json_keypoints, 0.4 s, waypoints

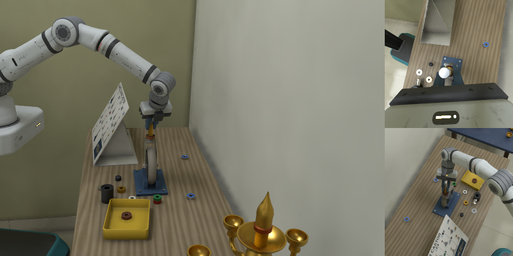R 674 -4 240, -25 43 -87, 86 50 0, 17. Camera 893 -1371 767, -4 93 -36, 100 7 6
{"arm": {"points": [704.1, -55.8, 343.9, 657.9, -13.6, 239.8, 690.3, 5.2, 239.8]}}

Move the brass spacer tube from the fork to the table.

{"arm": {"points": [704.2, -55.9, 362.6, 665.7, -9.3, 258.4, 683.1, 0.9, 258.5]}}
